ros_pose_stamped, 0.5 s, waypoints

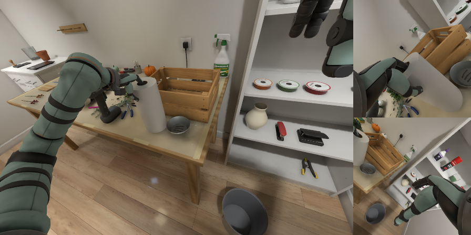R 405 -15 418, 0 0 -100, 100 0 0, 81, tips 13 -10 103, 18 89 104, 3 90 105. L 566 369 208, 25 0 -97, -97 -1 -25, 30, tips 13 -17 104, 18 -59 105, 4 -60 105. Camera 242 40 458, 64 37 -67, 39 -91 -13
right_pose: {position: {x: 0.4051, y: -0.0153, z: 0.4178}, orientation: {x: -0.707, y: -0.707, z: 0.002, w: 0.000}}
right_gripper: {position: 0.0806}
right_thumb: {thumb_x: 0.0126, thumb_y: -0.0103, thumb_z: 0.1033}
right_index: {index_x: 0.0178, index_y: 0.0890, index_z: 0.1043}
right_middle: {middle_x: 0.0034, middle_y: 0.0896, middle_z: 0.1053}
left_pose: {position: {x: 0.5663, y: 0.3688, z: 0.2083}, orientation: {x: -0.704, y: 0.698, z: -0.090, w: 0.092}}
left_gripper: {position: 0.0303}
left_thumb: {thumb_x: 0.0128, thumb_y: -0.0168, thumb_z: 0.1041}
left_index: {index_x: 0.0178, index_y: -0.0592, index_z: 0.1053}
left_middle: {middle_x: 0.0037, middle_y: -0.0603, middle_z: 0.1048}

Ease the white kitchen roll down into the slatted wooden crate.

right_pose: {position: {x: 0.4047, y: -0.0155, z: 0.4177}, orientation: {x: -0.707, y: -0.707, z: 0.001, w: 0.001}}
left_pose: {position: {x: 0.5664, y: 0.3687, z: 0.2983}, orientation: {x: -0.701, y: 0.701, z: -0.092, w: 0.090}}
left_gripper: {position: 0.0153}
left_thumb: {thumb_x: 0.0138, thumb_y: -0.0320, thumb_z: 0.1011}
left_index: {index_x: 0.0169, index_y: -0.0505, index_z: 0.1033}
left_middle: {middle_x: 0.0037, middle_y: -0.0551, middle_z: 0.1038}
